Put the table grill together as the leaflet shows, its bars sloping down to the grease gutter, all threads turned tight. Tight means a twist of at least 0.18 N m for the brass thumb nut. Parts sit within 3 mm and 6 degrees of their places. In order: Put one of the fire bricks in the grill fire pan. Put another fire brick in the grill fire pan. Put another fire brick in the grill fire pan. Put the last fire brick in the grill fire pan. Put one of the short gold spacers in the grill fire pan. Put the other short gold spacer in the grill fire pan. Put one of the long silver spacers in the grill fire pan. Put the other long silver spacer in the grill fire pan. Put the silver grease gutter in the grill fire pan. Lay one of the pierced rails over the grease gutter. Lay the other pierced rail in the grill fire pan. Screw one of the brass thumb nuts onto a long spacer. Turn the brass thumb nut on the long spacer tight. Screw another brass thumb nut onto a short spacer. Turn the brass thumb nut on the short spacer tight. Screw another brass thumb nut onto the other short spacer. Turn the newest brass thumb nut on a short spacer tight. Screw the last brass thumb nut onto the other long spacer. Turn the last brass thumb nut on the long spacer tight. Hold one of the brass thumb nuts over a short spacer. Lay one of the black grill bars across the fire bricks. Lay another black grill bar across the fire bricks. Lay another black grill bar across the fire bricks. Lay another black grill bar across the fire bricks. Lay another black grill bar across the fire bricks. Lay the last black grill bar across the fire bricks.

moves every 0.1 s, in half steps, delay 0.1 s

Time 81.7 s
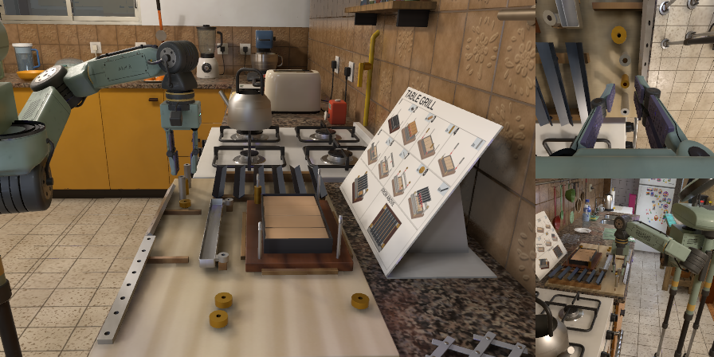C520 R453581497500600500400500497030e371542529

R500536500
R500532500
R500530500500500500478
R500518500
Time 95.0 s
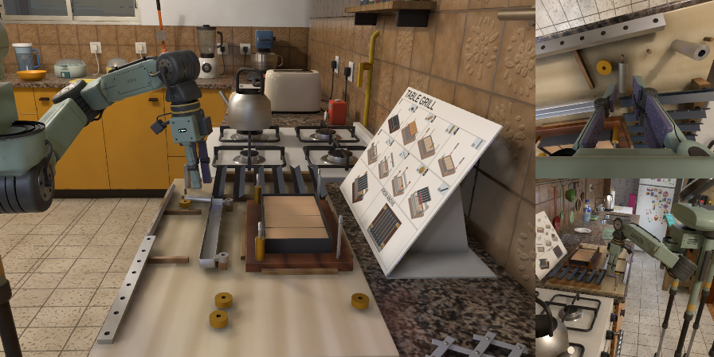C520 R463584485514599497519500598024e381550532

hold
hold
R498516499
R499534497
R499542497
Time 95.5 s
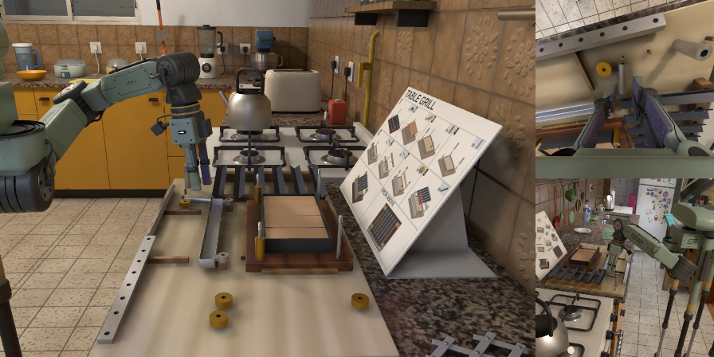C520 R463586485513599498519500598024e382552533

R499536497498500499484
R500520500
hold
R500500500
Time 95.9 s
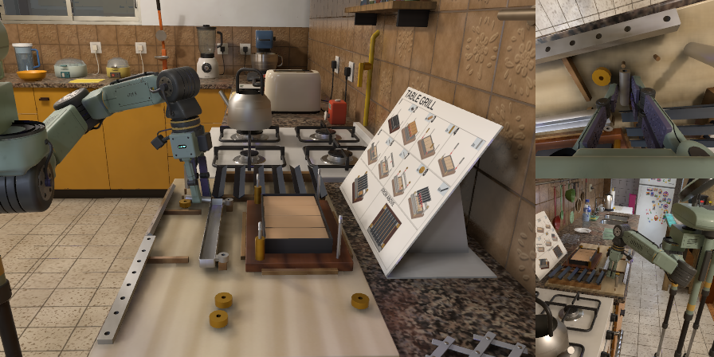C520 R463592485514599497519501598015e381555533

hold
hold
hold
hold
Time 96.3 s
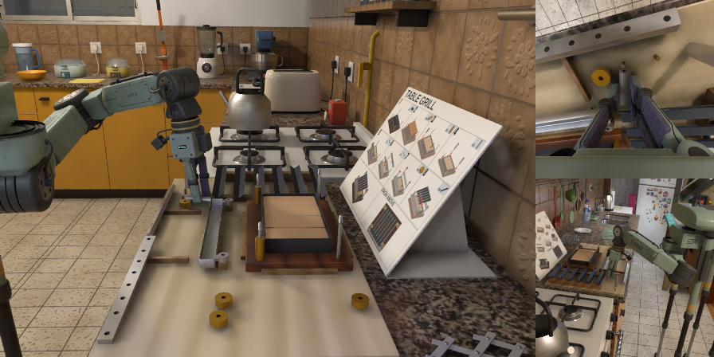C520 R463592485514599497519500598014e381555533

hold
R500498500
R500496500
R500482500
R500468500
R500458500e501472494
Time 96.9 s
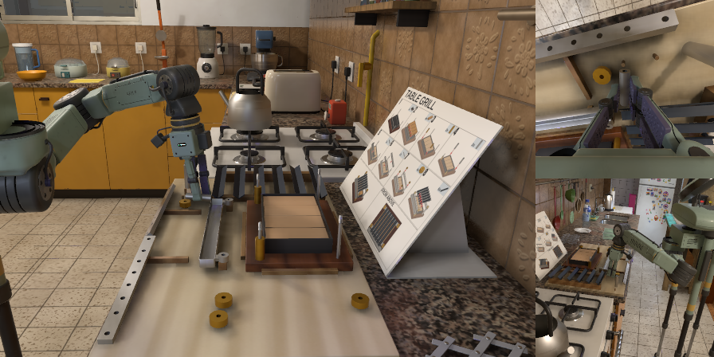C520 R463588485514599497519500598014e381554533

R503454499500502500500
R514444499502514501500
R528438494501528503500e545470492
R547442488501546503500e556452484
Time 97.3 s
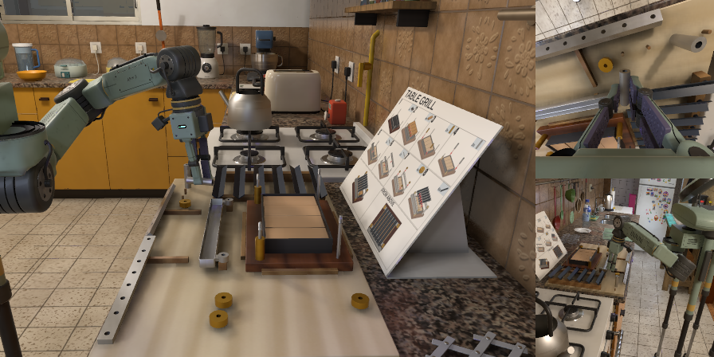C520 R466577484513599496528500596014e386548532

R562448485501558503500e568456482
R569456484503566504500e586474482
R569464484504568502500e593494481
R572468484504572502500e594494477
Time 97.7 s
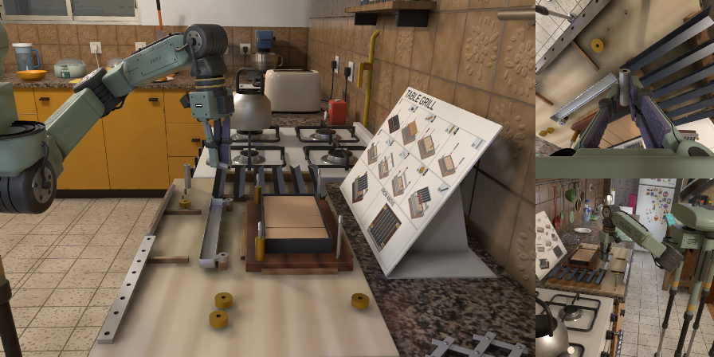C520 R479568481507599493566501575014e402542528

R572470484504570502500e580474468
R571470485504568500500e574468462
R571470485505570498500e578480460
R571472485505570498500e580494459
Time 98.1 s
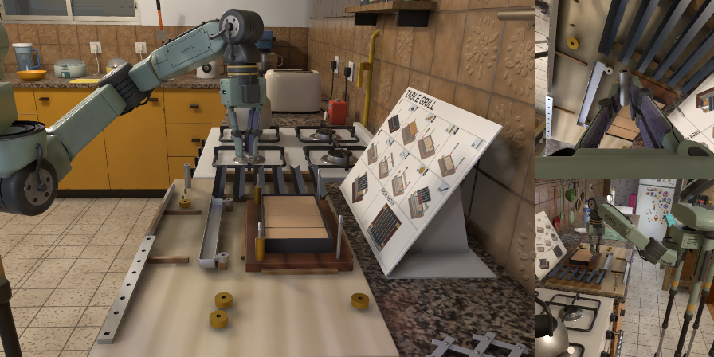C520 R493562478502600493594501534014e419537520

R574472485504570500500e584494452
R571472485505570498500e579492449
R571472485505570498500e573488443
R571474485506570497500e561478440
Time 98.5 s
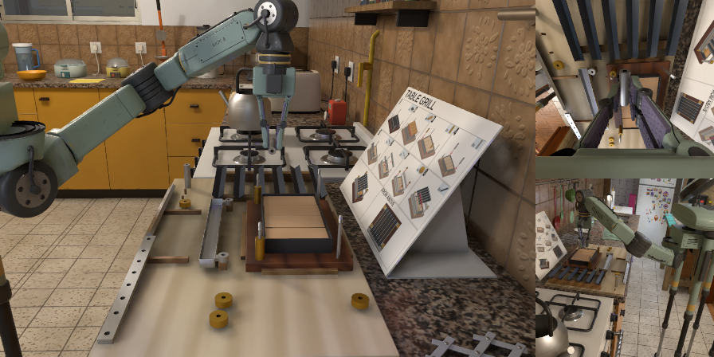C520 R508556475499600495599501485014e435536510

R571476485506570497500e554472436
R571484485505568496500e549476438
R563494488503560495500e541486447
R548506491503544495500
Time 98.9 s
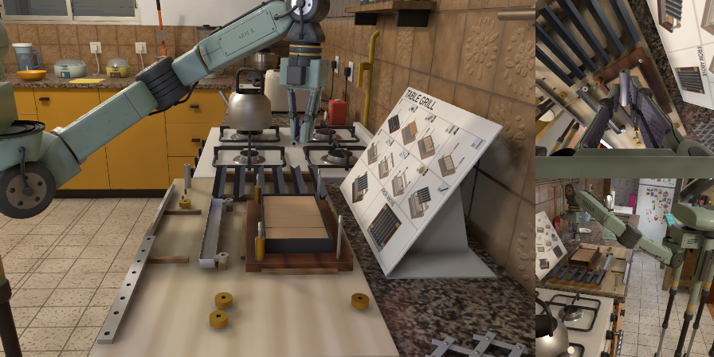C520 R522552472498600498581500442014e446532497

R530516495502528496500
R514514499501514498500
hold
R500500500501500498500
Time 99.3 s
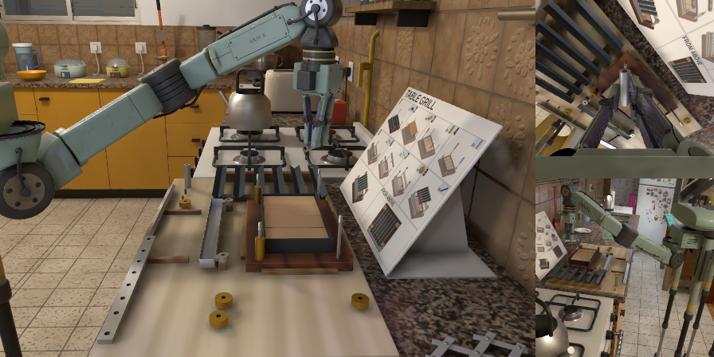C520 R526554471500600499573500431014e449533495

hold
hold
hold
R501502503
R501506507504498497500
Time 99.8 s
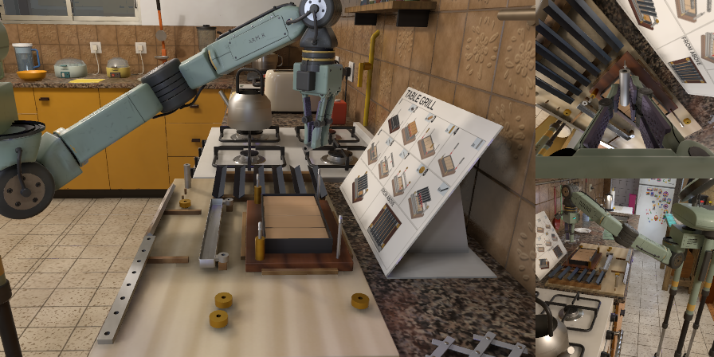C520 R526554471500600500573500432014e448533495

R502512513508494493500
R503516520515492488500e485508524
R504520527521490482500e481514531
R506520532527488478500e479514532
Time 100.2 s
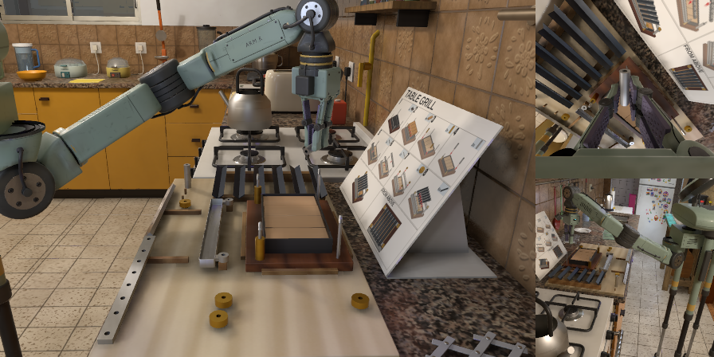C520 R527557474506599508576500435014e445535500

R508518536535486473500e477512531
R510512537545484465500e479508527
R510506532555484461500e483504520
R510498523563488458500e490500511
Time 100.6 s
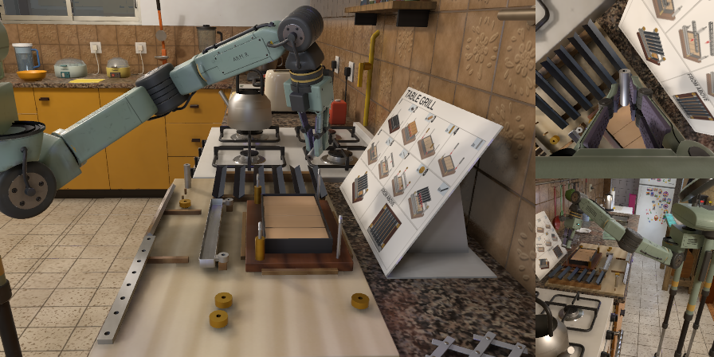C520 R528560481525590535582500443014e441536505

R510490512564492459500e494496503
R507484499563498461500e500494496
R504480488558506463500e501494494
R500478475553512464500e500494496
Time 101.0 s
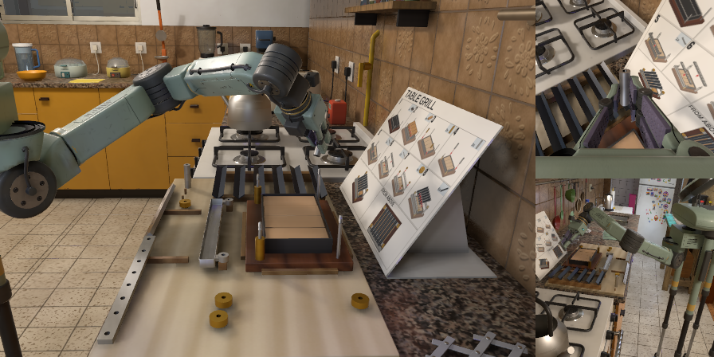C520 R530558483544556570584500446014e441536505

R495482466546518468500e499494497
R492484460537520472500e498494499
R490488463526518480500e495494502
R489490469516516486500e495496502
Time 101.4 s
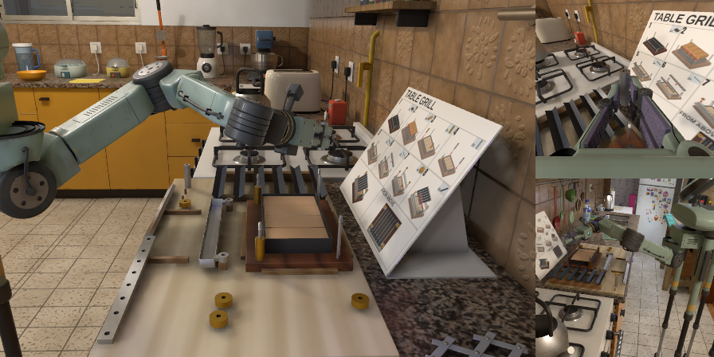C520 R529555476562522575577500436014e440534505

R492494480509510491500
R497498492505504496500
hold
hold
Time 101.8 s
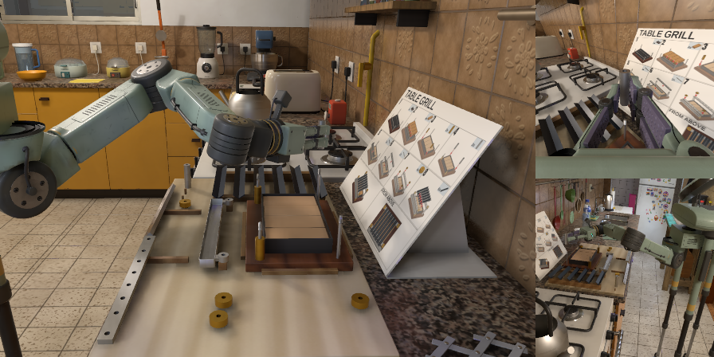C520 R528554473568514572573500431014e440534505

hold
R500516500
R498534499
R498544499500502500500
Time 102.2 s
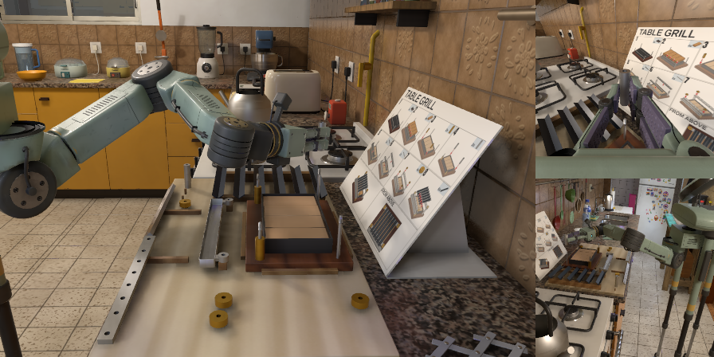C520 R528557473568514572573500432014e440535505

R500538500
R500524500
hold
hold
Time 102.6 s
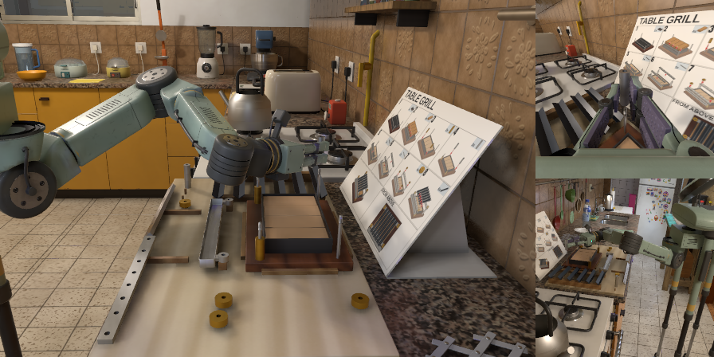C520 R528563473568514572572500431014e441538506

hold
R500500500
R500504500502500501500
R501508498502498501500
R501510498
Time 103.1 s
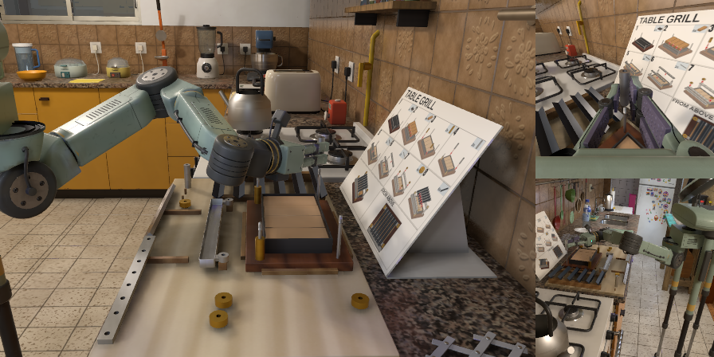C520 R528563473568514572572501431014e442538505

R501510498
R499512502
R500512500
R500510500
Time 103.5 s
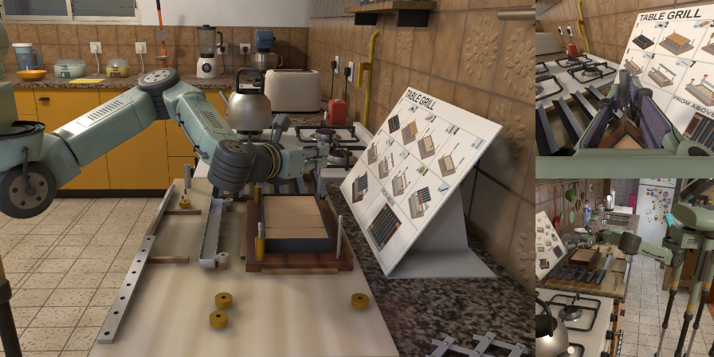C520 R528565472568514572573500432014e443539505

R500508500
R500504500
hold
hold
